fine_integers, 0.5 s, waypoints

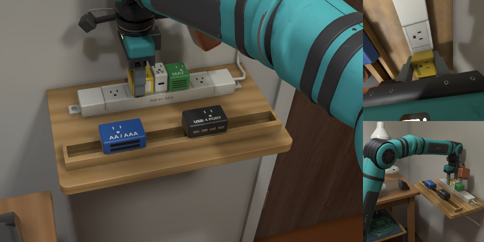R 847 73 50, 0 0 -100, 98 -19 0, 43. Camera 177 355 621, 63 -37 -68, -46 -88 5
84654,7281,5029,-24239,-19981,20,4313

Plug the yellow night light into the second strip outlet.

84683,7326,5165,-24224,-19971,62,7212
